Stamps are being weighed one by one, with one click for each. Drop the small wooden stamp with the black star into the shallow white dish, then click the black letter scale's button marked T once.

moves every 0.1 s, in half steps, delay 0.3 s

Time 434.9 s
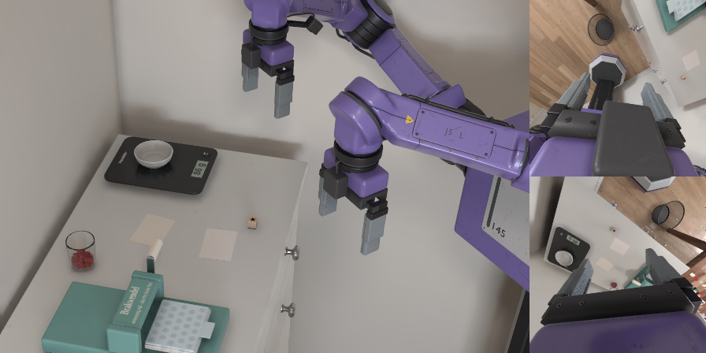C537 R508717595500600500555500416094e558702649 L539718508500600500445500584094e619686496

hold
R500502498502498500500
R498510494506492500500
R495524486512482497500e499482484
R492544477520468494500e500470474
R489564469525456492500e501456460
R491586463529448488500e500450448
R491604465529442484500e501444434
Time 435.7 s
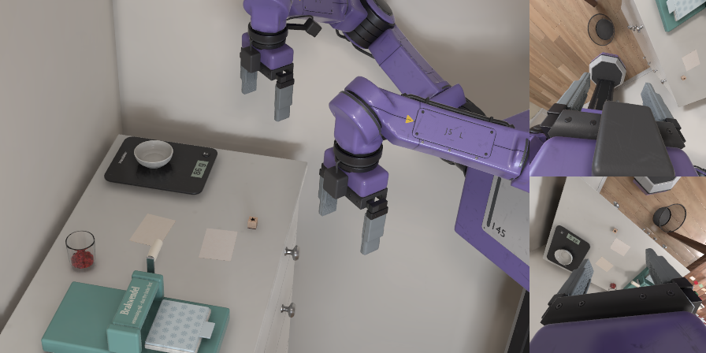C537 R507721593501600507563504423094e558699647 L539718508500600500445500584094e619686496

R494620470526440478500e502444424
R498632480520444476500e505444413
R503638492514452475500e507448407
R506634506506462477500e510454405
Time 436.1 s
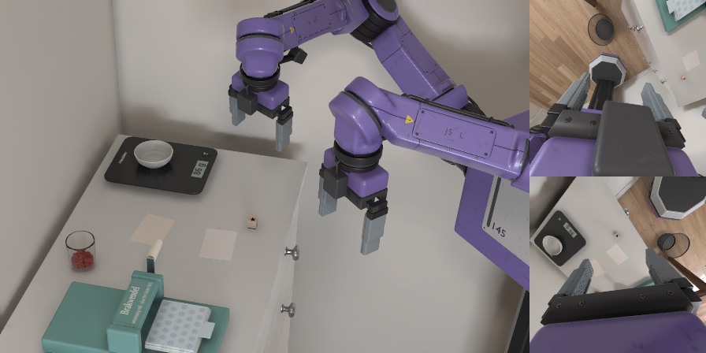C537 R506736587505597524584509446094e558689635 L539718508500600500445500584094e619686496

R505624518501472482500e512460405
R500606530497482490500e515468409
R495588537496490498500e515474415
R491566539496496504500e518482424
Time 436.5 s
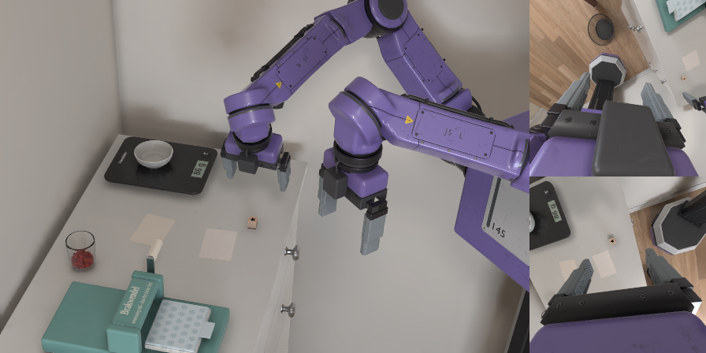C537 R507760586511593535596498473094e560681618 L539718508500600500445500584094e619686496

R489546535497498508500e517488436
R488528529499498510500e514492453
R489514519499500508500e510494471
Re505496486
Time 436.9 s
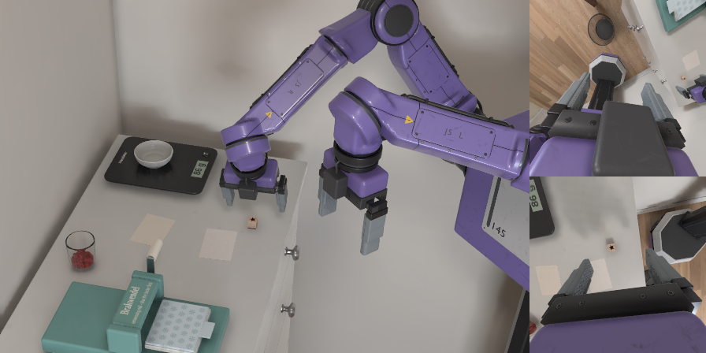C537 R506776593511593534598496479094e562677603 L539718508500600500445500584094e619686496

R498502502
hold
hold
hold
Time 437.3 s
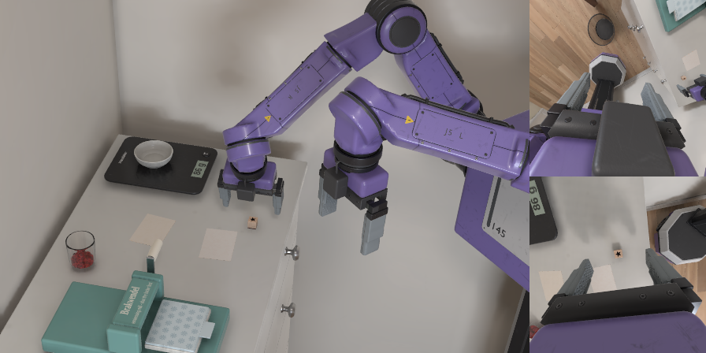C537 R504779596507594533598500479094e563676599 L539718508500600500445500584094e619686496

R502512504500500500460
R503526510500500500460
R505542514500500500460
R503550514500500500483 L500500500
R503548512
